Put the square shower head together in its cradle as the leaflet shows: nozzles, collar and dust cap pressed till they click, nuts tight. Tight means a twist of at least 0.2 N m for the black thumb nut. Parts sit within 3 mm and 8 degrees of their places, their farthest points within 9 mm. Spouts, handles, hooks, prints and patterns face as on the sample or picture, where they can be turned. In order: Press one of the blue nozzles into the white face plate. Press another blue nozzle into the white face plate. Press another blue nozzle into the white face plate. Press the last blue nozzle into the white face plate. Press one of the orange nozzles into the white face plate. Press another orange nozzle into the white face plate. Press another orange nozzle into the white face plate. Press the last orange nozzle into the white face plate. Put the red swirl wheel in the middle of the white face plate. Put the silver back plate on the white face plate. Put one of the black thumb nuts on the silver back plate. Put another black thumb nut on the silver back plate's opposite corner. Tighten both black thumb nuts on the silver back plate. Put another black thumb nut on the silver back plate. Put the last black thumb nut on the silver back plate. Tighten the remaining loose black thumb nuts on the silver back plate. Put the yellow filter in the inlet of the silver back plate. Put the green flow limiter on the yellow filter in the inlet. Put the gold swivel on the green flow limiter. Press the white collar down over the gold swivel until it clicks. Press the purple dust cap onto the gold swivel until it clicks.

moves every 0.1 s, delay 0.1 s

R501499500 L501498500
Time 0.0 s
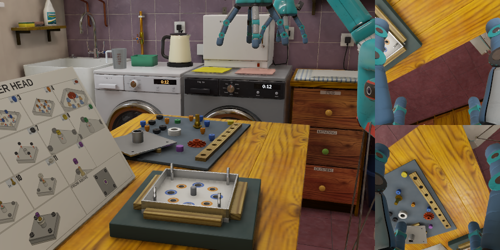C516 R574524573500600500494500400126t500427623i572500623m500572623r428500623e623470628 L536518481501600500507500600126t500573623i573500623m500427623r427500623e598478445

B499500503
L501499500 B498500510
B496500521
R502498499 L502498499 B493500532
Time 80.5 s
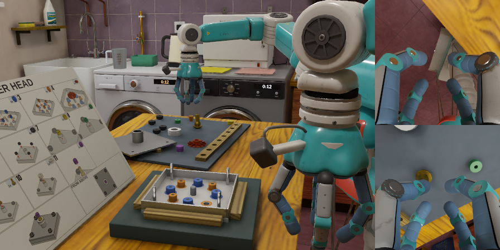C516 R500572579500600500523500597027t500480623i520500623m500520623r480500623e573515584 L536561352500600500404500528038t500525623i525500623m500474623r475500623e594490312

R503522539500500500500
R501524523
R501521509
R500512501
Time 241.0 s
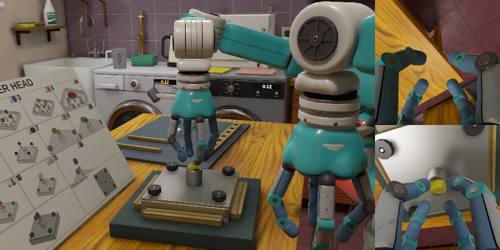C516 R501568429500600500595500530038t500474627i529500628m500525627r472500627e509512502 L535561352500600500598500479038t500526623i526500623m500474623r474500623e589512303

Rt500465497m500539495
Rt500476494m500527493
Rm500515495
Rt500493498i508500494r490500493
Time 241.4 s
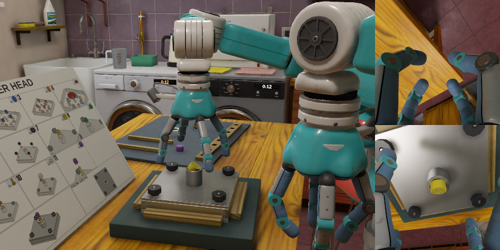C516 R501568429500600500595500530123t500432625i589500614m500568624r413500615e509512502 L535561352500600500598500479038t500526623i526500623m500474623r474500623e589512303

Rt500496499i506500495r492500494
Rt500501500i505500496m500498500r494500495
R501498500500499500500t500512500m500490500
R501499500501497501500m500488500
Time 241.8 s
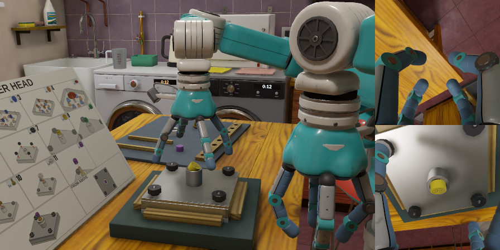C516 R501568429500600500595500530126t500428624i596500609m500571623r405500610e509512502 L535561352500600500598500479038t500526623i526500623m500474623r474500623e589512303

R501499500501496501500t500510499m500489500
R501499500501496501500t500507499m500489499
R501498500501496501500t500506500m500489500
R501498500501495501500t500505500m500488500
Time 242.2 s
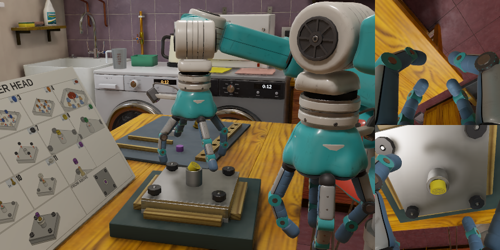C516 R501568429499600501594500535100t500442623i596500608m500556623r407500611e509512501 L535561352500600500598500479038t500526623i526500623m500474623r474500623e589512303

R501499500501494501500t500506500m500488500
R501499500501494502500t500507500m500488500
R501499500502493502500t500508500m500488500
R501498500502493502500t500508500m500488500
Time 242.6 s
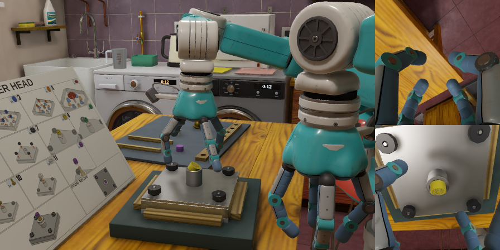C516 R501568429497600503590502543079t500450623i596500608m500542623r407500611e509512501 L535561352500600500598500479038t500526623i526500623m500474623r474500623e589512303

R501498500502493501500t500508500m500488500
R501499501501493501500t500507500m500488500
R501499501501493502500t500512500m500495500
R501499500502493502500t500512500m500495500
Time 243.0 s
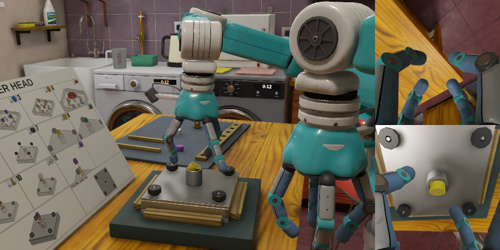C516 R501568429494600505585502553056t500459623i596500608m500529623r407500611e510511500 L535561352500600500598500479038t500526623i526500623m500474623r474500623e589512303

R501499500502493502500t500513500m500496500
R501499500501493501500t500502499m500495499
R501499500501493501500t500514494i497500503m500477490r499500499
R501499500502493502500t500505500i499500500m500499500r497500497
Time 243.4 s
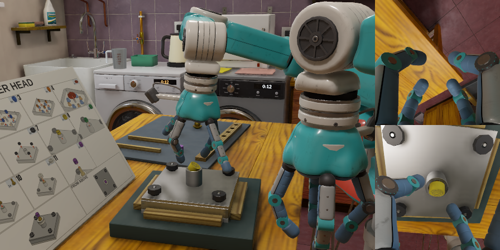C516 R501568430492599506579503562040t500471623i596500608m500524623r407500611e510511499 L535561352500600500598500479038t500526623i526500623m500474623r474500623e589512303

R501498500502493502500t500515495i498500502m500482492r498500499
R501498500502493501500t500497503i499500500m500510504r496500497
R502499500502492501500t500496502i503500497
R502499500502492502500i503500497
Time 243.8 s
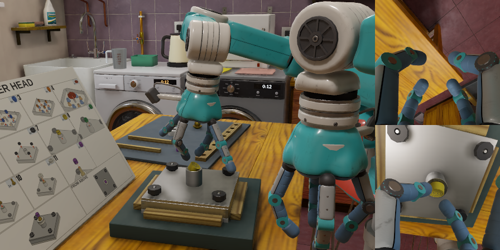C516 R501568429489599508571503570021t500480621i593500611m500515620r405500610e510511498 L535561352500600500598500479038t500526623i526500623m500474623r474500623e589512303

R501499500501493502500t500498501
R501499501501493502500
R501499501502493502500
R501498500502493501500
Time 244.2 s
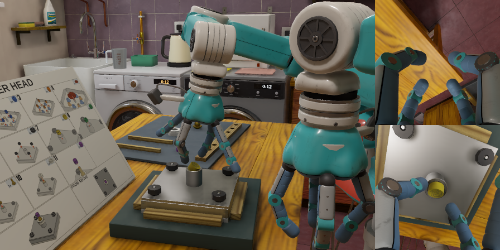C516 R502568430485598509563503578034t500476623i593500611m500523623r405500610e510511498 L535561352500600500598500479038t500526623i526500623m500474623r474500623e589512303

R501498500502493501500
R501498500501493502500
R501499500501493502500
R501499500501493502500
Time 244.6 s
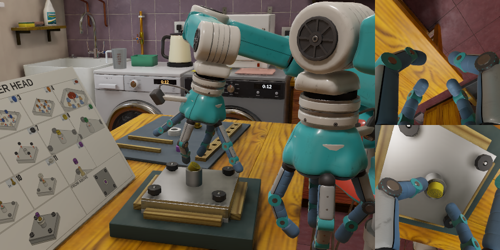C516 R502568429482598509554502584034t500476623i593500611m500524623r405500610e510510497 L535561352500600500598500479038t500526623i526500623m500474623r474500623e589512303

R501499500502493501500
R501498500502493501500
R501499500502494502500
R501499501501494502500
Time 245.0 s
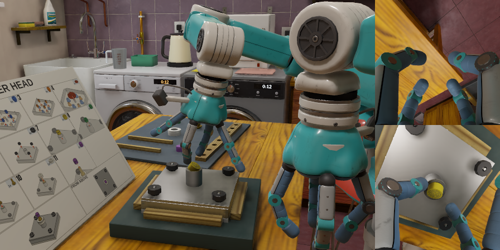C516 R502568429479597510545501589034t500476623i593500611m500524623r405500610e511510497 L535561352500600500598500479038t500526623i526500623m500474623r474500623e589512303

R501499501501495501500
R501498500501496500500
R501499500501496501500
R501499500501496501500
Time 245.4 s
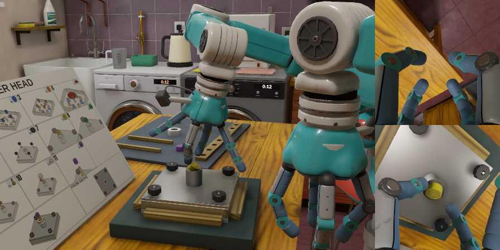C516 R502568429477597510539500592034t500476623i593500611m500524623r405500610e511510497 L535561352500600500598500479038t500526623i526500623m500474623r474500623e589512303

hold
R501498500500499500500
hold
hold
